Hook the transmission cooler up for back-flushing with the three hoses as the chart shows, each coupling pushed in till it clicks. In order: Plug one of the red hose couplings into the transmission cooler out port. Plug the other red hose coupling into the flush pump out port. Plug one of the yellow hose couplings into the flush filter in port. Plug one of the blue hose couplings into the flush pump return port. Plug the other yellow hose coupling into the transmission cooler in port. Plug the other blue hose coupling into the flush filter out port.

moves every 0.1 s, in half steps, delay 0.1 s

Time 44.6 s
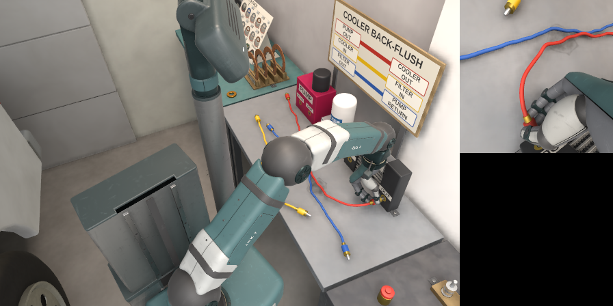C545 R587717412542580456448560561012t515532624i521559625m504558626e517624371

Ri499491497
Rt500514496i499490497m500493498
Rt500516495i499489496m500493497
Rt500517495
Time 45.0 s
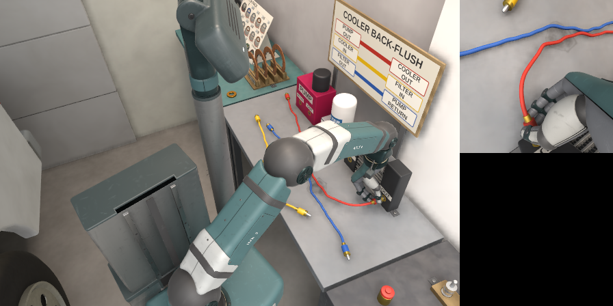C545 R588717412542580456448560561012t515532624i521559625m504558626e517625371

Rt501521493i499486495m500491496
R504498500t503533486i499478490m501487494
R506498500t504539480i499474487m501485492
R510500503t505540479i500473487
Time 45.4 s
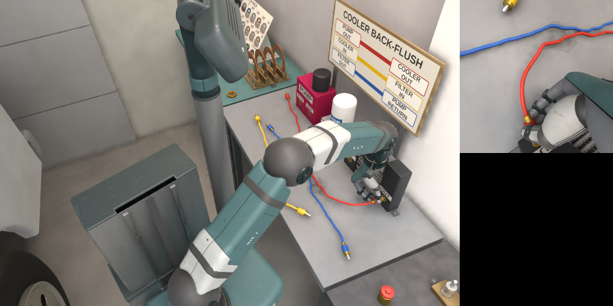C545 R588717413542580456448560561010t515533624i518559625m504558626e518625371

R514500503502502498500m501484492
R520500505502502496500
R522500505504502494500t504539479i499472486m500483492
R524500505504502494500
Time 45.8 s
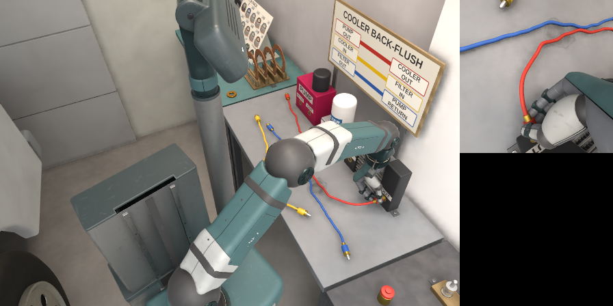C545 R590717413542580457450560562010t517534624i521560626m505559626e518626372

R528502508504500494500
R526502507504500494500
hold
R524504505
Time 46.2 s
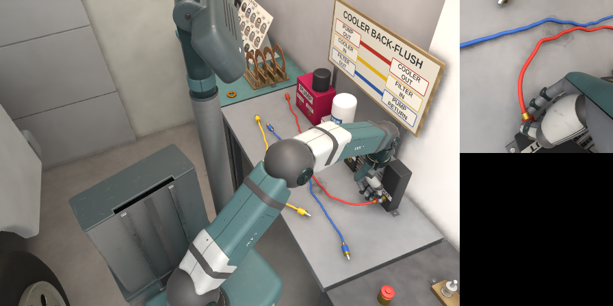C545 R591717413544579458451561562008t520536623i525561626m501557625e518626372

hold
R522504505
R514502503500500500500
R504502498498500502500
R496502496498500502500t501538479
R492502496498500502500
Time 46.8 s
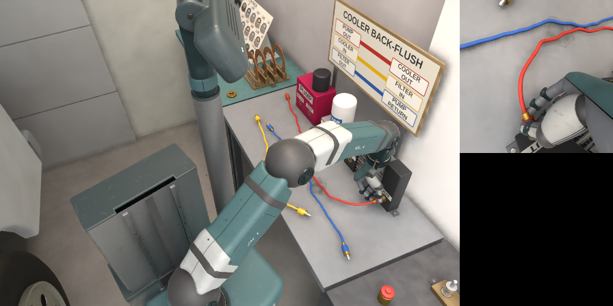C545 R590717413543580457449560562008t519536624i524561626m501557625e518626372

hold
R494502496
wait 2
R496502496t502535483i497474488m504487494
Rt499515494i498490496m503499498
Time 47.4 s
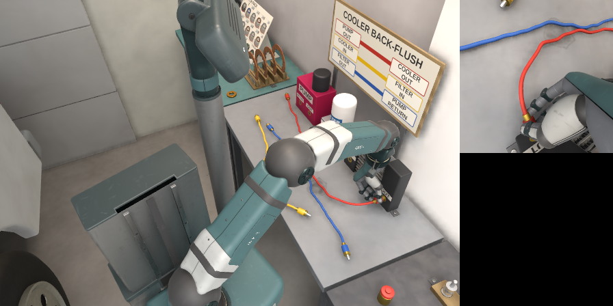C545 R590717413543580457449560561008t518535624i523560626m501557625e518626371

R498502498t497491500i499509499m502513500
R498500500t498482501i500517500m500514500
R492488506t498480500i500518499m501515499
R479472511500498500500t499485500i500512500m501512500
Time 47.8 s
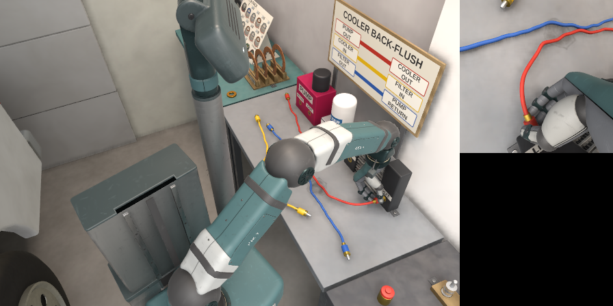C545 R589717413542580456449560561030t516525624i522571625m503569625e518626372

R469462510502504498500t500495500i500503500m501507500
R463460508504514496500
R464462504506524494500
R466464502510530493500t500501500
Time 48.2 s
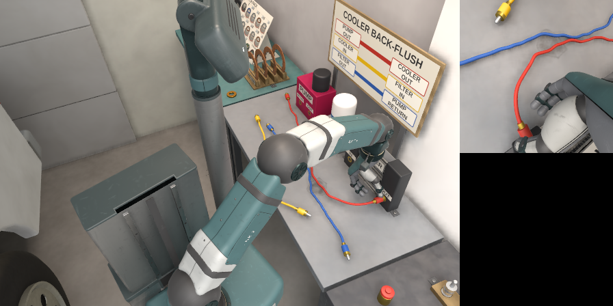C545 R583710415541580456454560565047t515516624i522577625m504577625e512619370

R476474505510530493500
R487482513510528493500
R499492520508522494500
R505498518506516496500
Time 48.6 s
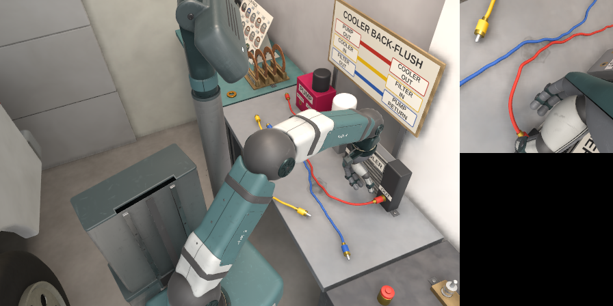C545 R579705416537581454470557576046t515516624i522577625m504577625e508615367

R505502510504510498500
R502502504
R500500500500500500500
hold
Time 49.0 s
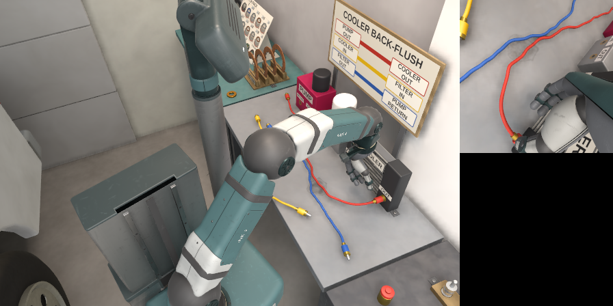C545 R580705419534582453477555580046t515516624i522577625m504577625e508615368

hold
B497500499
B492500498
B485500495
B479500493
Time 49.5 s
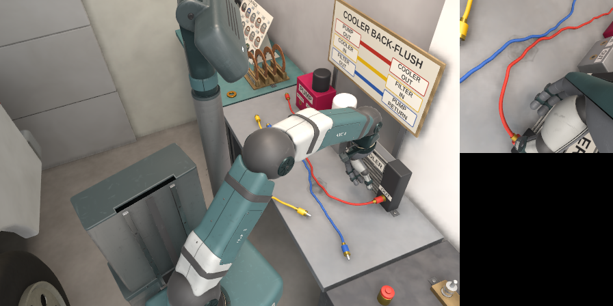C545 R579705420534582453477555580046t515516624i522577625m504577625e506615370

B473500490
B468500488
B462501486
B457501485
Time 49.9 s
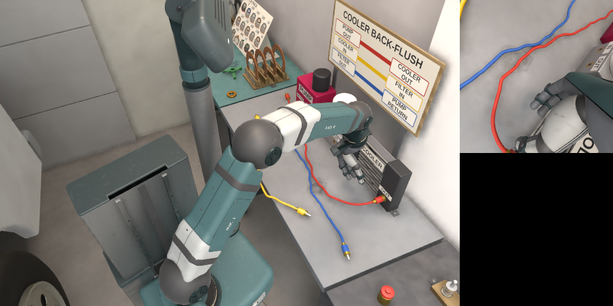C545 R575705425533582453478555580046t515516624i522577625m504577625e502615376

B451501485
B447501485
B442501483
B438501482
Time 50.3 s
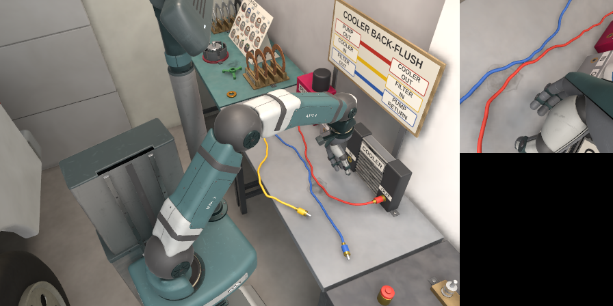C545 R567705436531582451482555581046t515516624i522577625m504577625e492615390

B434501481
B432502479
B429502478
B426502479
